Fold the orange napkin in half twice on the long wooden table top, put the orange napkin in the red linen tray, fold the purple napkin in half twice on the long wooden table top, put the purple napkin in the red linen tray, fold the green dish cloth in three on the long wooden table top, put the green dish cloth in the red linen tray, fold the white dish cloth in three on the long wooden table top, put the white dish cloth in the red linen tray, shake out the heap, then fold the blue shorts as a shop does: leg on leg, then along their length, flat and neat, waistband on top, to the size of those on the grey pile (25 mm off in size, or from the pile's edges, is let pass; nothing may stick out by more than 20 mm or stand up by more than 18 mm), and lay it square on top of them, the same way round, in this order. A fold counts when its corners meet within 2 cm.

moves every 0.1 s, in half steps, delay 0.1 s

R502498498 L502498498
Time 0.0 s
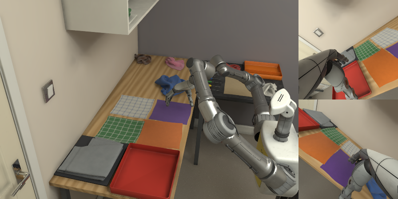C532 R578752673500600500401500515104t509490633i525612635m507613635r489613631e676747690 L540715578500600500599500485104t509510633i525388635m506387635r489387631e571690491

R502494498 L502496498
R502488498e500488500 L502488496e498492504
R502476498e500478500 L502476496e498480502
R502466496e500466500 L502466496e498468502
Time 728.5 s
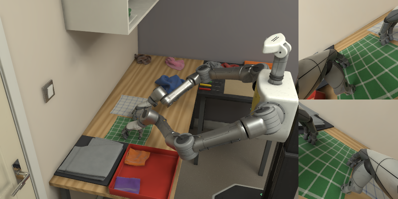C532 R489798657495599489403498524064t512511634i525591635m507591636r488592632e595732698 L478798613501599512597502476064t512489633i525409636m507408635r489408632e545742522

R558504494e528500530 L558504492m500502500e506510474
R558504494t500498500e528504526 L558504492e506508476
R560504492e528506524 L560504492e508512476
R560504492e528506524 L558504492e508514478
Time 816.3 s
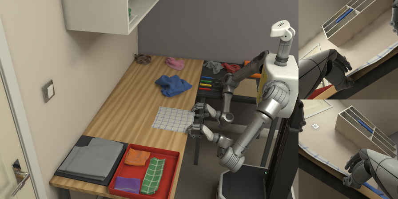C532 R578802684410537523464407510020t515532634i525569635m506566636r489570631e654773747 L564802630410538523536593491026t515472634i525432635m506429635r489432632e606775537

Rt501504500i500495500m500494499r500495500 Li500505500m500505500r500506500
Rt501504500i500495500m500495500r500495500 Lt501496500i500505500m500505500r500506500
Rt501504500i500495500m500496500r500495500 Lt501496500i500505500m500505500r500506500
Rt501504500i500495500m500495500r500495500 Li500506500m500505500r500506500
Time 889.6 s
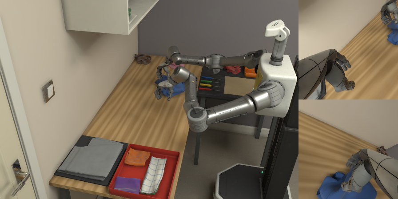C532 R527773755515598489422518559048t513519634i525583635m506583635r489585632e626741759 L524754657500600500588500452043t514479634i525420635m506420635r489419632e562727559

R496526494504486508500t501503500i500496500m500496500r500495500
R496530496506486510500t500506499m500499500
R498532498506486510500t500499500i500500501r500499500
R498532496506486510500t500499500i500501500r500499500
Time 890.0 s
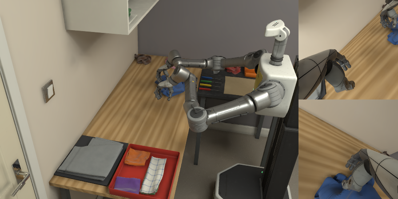C532 R526779754509599494415511551041t514523634i525580635m506580635r489580632e629745760 L524754657500600500588500452043t514479634i525420635m506420635r489419632e562727559

R500532496504486508500t500509498i500495499m500497499
R500532496504486508500t500501500i500498500m500499500
R502532498504490508500t500504500i500497500m500499500
R502532498t499496501i500502501m500501501
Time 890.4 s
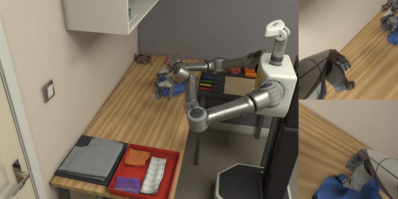C532 R525787754504600498410505543037t514525634i525578635m506578635r489579632e633749760 L524754657500600500588500452043t514479634i525420635m506420635r489419632e562727559

R502532498502498504500i500501500
R502532500502498504500
R502530500502498506500
R504528500502498504500t500499500
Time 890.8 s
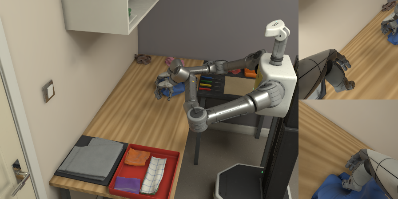C532 R525794754501600499409502542040t514523634i525579635m506579636r489579632e635753759 L524754657500600500588500452043t514479634i525420635m506420635r489419632e562727559

R504520500502498504500
R502514500e500502500
hold
hold
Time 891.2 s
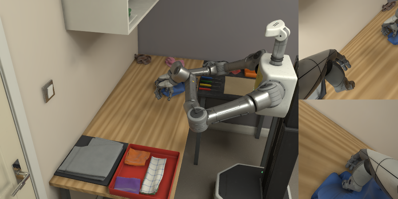C532 R525796755500600500409500541041t514522634i525579635m506579636r489579632e636753759 L524754657500600500588500452043t514479634i525420635m506420635r489419632e562728559

hold
Rt500501501i500498500m500498500r500498500
Rt501504500i500495500m500494499r500494500
Rm500494500
Rt501505500i500495500m500495500r500494500
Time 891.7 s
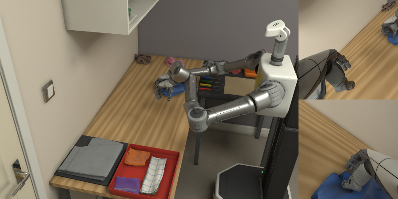C532 R525796755500600500409500541036t514523634i525576635m506575635r489576632e636753759 L524754657500600500588500452043t514479634i525420635m506420635r489419632e562728559

Ri500495500m500495500r500494500
Ri500495500m500495500r500494500
Rt501505500i500495500m500495500r500494500
R502506500i500495500m500495500r500494500
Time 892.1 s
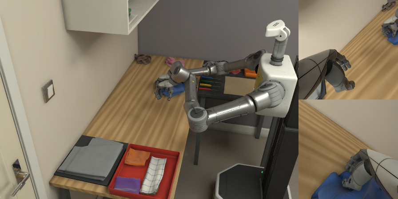C532 R525796755500600500409500541028t514526634i525569635m506569635r489568632e636753759 L524754657500600500588500452043t514479634i525420635m506420635r489419632e562728559

Rt501505500i500495500m500495500r500494500
Rt501506500i500495500m500495500r500494500
Rt501507500i500495500m500495500r500494499
Rt501504500i500495500m500494500r500494499
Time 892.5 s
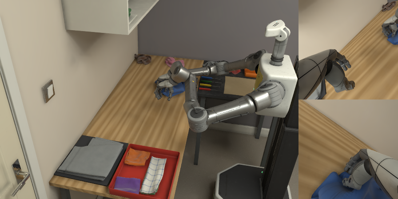C532 R525797755500600500409500541019t515528635i525563636m506563636r489561632e636753759 L524754657500600500588500452043t514479634i525420635m506420635r489419632e562728559

Rt500502500i500494500m500494500r500494500
Ri500494500m500494500r500495500
Rt500502499i500494500m500493499r500495500
Ri500494499m500493499
